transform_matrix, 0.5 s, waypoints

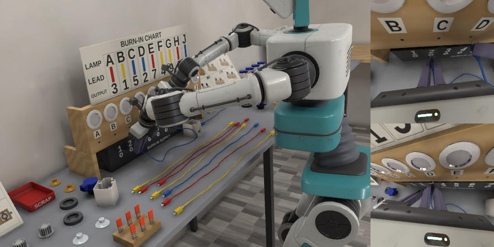R 642 29 932, 62 25 -74, -14 -90 -42, 11. L 657 123 842, 55 -23 -80, -16 -97 17, 11. Base. Camera -138 1121 1393, 47 -81 -35, -88 -46 -11
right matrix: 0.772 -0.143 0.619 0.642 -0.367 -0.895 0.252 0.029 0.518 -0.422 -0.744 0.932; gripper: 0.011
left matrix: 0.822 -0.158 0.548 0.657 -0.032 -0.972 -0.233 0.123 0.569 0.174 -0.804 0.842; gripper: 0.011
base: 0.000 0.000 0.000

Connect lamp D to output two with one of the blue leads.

right matrix: 0.770 -0.157 0.618 0.656 -0.378 -0.893 0.245 0.026 0.513 -0.423 -0.747 0.931; gripper: 0.000
left matrix: 0.823 -0.145 0.550 0.672 -0.019 -0.973 -0.228 0.121 0.568 0.177 -0.804 0.843; gripper: 0.000
